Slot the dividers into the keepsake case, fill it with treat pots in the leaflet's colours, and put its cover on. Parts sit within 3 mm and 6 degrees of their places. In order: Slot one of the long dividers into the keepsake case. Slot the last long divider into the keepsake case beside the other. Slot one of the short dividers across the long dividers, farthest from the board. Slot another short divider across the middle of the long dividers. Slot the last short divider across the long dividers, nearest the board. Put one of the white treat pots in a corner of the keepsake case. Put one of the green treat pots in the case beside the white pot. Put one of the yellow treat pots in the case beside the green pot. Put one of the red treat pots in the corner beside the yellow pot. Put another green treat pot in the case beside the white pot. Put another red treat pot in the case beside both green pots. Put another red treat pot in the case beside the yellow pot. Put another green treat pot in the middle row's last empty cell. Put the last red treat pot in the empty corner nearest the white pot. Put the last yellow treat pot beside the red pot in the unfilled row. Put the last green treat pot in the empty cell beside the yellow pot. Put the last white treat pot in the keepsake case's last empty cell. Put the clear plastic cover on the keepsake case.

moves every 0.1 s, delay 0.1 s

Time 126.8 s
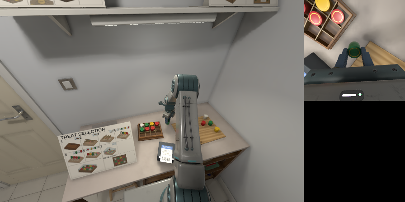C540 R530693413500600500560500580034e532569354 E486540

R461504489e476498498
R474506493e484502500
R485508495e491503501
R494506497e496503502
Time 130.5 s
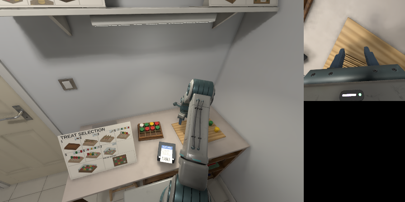C540 R569697416500600499560501580050e556578355 E486540

R556500508
R556499508
R556500508
R556500508
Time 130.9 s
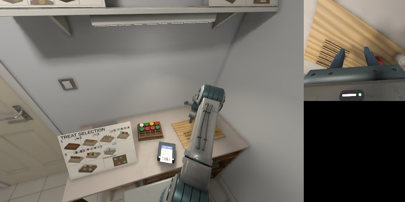C540 R588697419500600499560501580050e565584355 E486540

R552501508
R544503507
R532506505
R520508503
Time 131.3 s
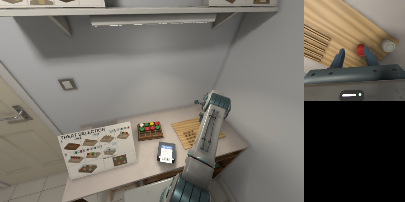C540 R611698422500600499560501580050e577598354 E486540

R511507502
hold
hold
hold
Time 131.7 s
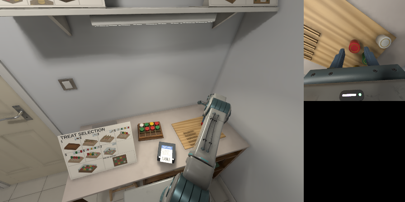C540 R615700423500600499560501580050e578602354 E486540

hold
R501504499
R502509498501500500500
R503516498
